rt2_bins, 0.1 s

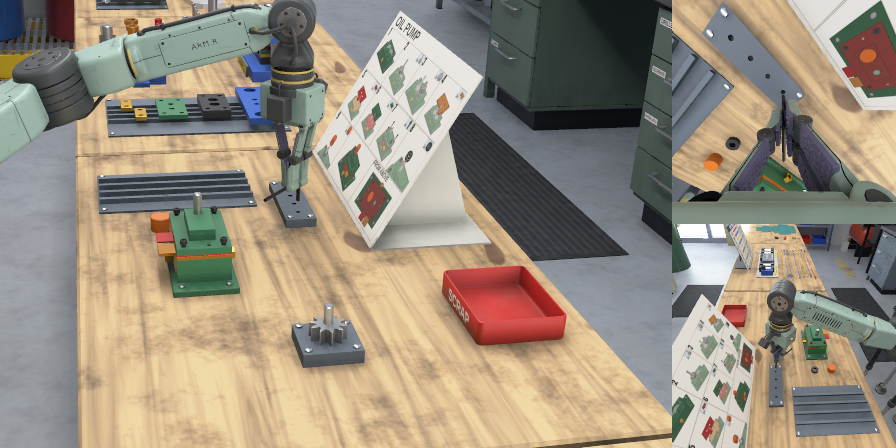R 828 151 79, 2 -2 -100, 66 -76 3, 4. Base. Camera 388 -1304 668, 31 86 -40, 95 -32 4

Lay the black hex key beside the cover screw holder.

0 128 128 127 128 127 120 255 128 128 128
